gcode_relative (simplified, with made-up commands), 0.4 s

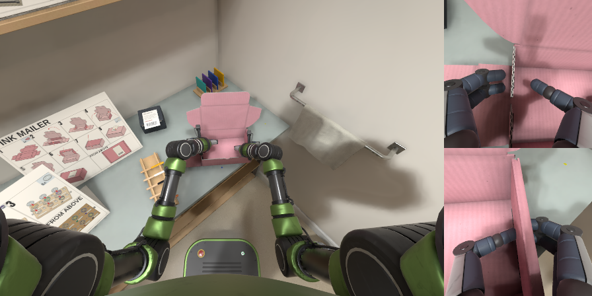R 608 -127 13, 67 -5 -74, 4 -99 11, 2, tips 0 -9 124, 12 11 130, -12 10 129. L 602 94 62, 67 4 -74, 6 -100 0, 37, tips 0 28 130, 12 -26 131, -12 -26 131. Base. Head 0 58. Camera 101 0 800, 53 0 -85, 0 -100 0

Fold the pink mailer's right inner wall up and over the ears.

T1 G91 G1 X5.1 Y0.2 Z0.8 A-0.1 B0.2 C0.1 S0.0
T1 M100 (thumb) 0.0 -1.0 1.1
T2 G91 G1 X4.3 Y54.6 Z20.5 A-5.0 B15.7 C0.5 S36.8
